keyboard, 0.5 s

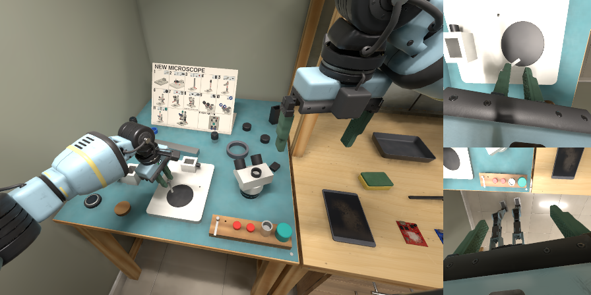R 161 235 265, 0 100 0, 100 0 10, 110. L -186 558 428, 19 98 5, -40 13 -91, 22. Base. Head -6 43. Camera 651, 0 69 73, 100 0 0

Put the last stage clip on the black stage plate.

L> d9 r3 s11 i1 e20 j5
